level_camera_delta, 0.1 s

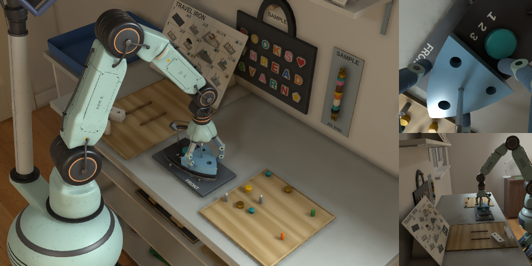R 12 1190 1378, 0 100 -1, 60 0 80, 95, tips 0 -56 147, 48 26 147, -48 26 147. Base. Camera 1261, 0 62 78, 100 0 0

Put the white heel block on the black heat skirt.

R500489500500500500501t500500500i501500500m500501500
